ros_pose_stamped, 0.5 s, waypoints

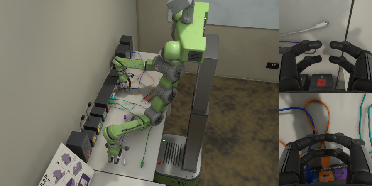R 457 -110 890, -25 14 -96, 1 99 14, 0, tips 18 -5 131, 18 5 131, -18 7 130, -18 -8 129. L 349 526 924, 0 0 -100, 0 100 0, 14, tips 19 15 130, 18 -15 130, -18 -16 130, -18 15 130. Base. Camera -31 1261 2249, 20 -69 -70, -97 -24 -4
right_pose: {position: {x: 0.4573, y: -0.1096, z: 0.8897}, orientation: {x: 0.004, y: -0.990, z: -0.071, w: 0.125}}
right_gripper: {position: 0.0000}
right_thumb: {thumb_x: 0.0181, thumb_y: -0.0046, thumb_z: 0.1307}
right_index: {index_x: 0.0184, index_y: 0.0046, index_z: 0.1314}
right_middle: {middle_x: -0.0184, middle_y: 0.0069, middle_z: 0.1297}
right_ring: {ring_x: -0.0184, ring_y: -0.0078, ring_z: 0.1287}
left_pose: {position: {x: 0.3495, y: 0.5262, z: 0.9245}, orientation: {x: -0.002, y: 1.000, z: -0.001, w: 0.002}}
left_gripper: {position: 0.0144}
left_thumb: {thumb_x: 0.0185, thumb_y: 0.0152, thumb_z: 0.1304}
left_index: {index_x: 0.0184, index_y: -0.0152, index_z: 0.1304}
left_middle: {middle_x: -0.0184, middle_y: -0.0155, middle_z: 0.1304}
left_ring: {ring_x: -0.0184, ring_y: 0.0154, ring_z: 0.1305}
base: {forward: 0.0000, left: 0.0000, turn_left: 0.000}

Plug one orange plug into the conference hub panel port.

right_pose: {position: {x: 0.4717, y: -0.1099, z: 0.8940}, orientation: {x: 0.000, y: -0.991, z: -0.072, w: 0.111}}
right_thumb: {thumb_x: 0.0183, thumb_y: 0.0123, thumb_z: 0.1164}
right_index: {index_x: 0.0184, index_y: -0.0220, index_z: 0.1089}
right_middle: {middle_x: -0.0184, middle_y: -0.0160, middle_z: 0.1113}
right_ring: {ring_x: -0.0184, ring_y: 0.0140, ring_z: 0.1123}
left_pose: {position: {x: 0.3496, y: 0.5264, z: 0.9243}, orientation: {x: -0.002, y: 1.000, z: -0.001, w: 0.002}}
left_gripper: {position: 0.0143}
left_thumb: {thumb_x: 0.0185, thumb_y: 0.0151, thumb_z: 0.1304}
left_index: {index_x: 0.0184, index_y: -0.0158, index_z: 0.1306}
left_middle: {middle_x: -0.0184, middle_y: -0.0153, middle_z: 0.1303}
left_ring: {ring_x: -0.0184, ring_y: 0.0160, ring_z: 0.1306}
base: {forward: 0.0001, left: 0.0001, turn_left: 0.000}
